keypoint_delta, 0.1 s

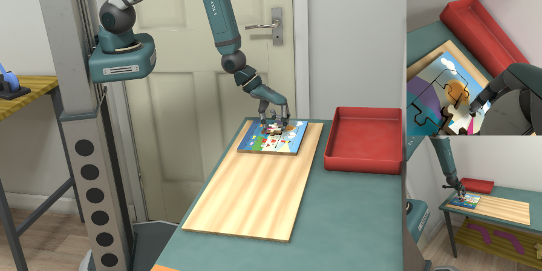R 155 659 1454, -1 100 -8, 95 -1 -32, 24, tips 15 19 125, 15 72 125, 7 44 70. Camera 699, -4 42 91, 99 10 0

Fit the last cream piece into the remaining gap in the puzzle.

R500502500514500495486500505t500503500i500496499m500500500
